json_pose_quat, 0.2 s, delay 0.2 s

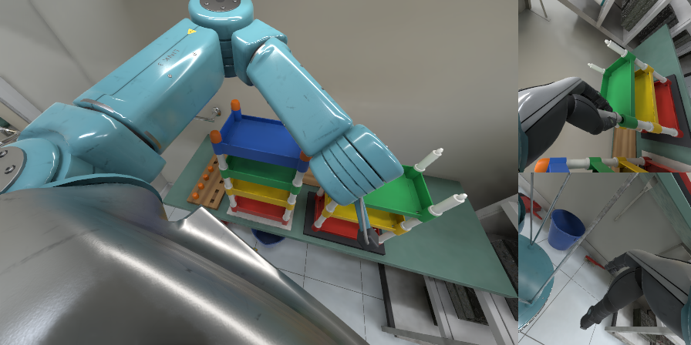R 129 -223 600, 4 -4 -100, 92 38 2, 96, tips 15 -12 123, 21 106 124, 4 106 125. L 386 14 1137, 26 19 -95, -86 49 -14, 10, tips 16 -32 124, 21 -57 126, 4 -57 126. Base. Head 38 53. Camera 95 46 1459, 47 37 -80, 62 -79 0
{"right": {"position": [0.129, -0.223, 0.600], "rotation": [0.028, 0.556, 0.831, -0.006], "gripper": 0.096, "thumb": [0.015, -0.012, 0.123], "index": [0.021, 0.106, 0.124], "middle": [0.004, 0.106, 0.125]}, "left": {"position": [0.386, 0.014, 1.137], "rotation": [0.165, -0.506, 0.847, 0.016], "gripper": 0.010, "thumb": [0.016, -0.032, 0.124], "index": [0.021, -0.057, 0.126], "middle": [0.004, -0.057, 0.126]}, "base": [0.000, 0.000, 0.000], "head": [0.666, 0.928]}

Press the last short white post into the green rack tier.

{"left": {"position": [0.387, 0.015, 1.135], "rotation": [0.164, -0.505, 0.847, 0.022], "gripper": 0.000, "thumb": [0.018, -0.047, 0.120], "index": [0.020, -0.047, 0.122], "middle": [0.004, -0.054, 0.123]}}
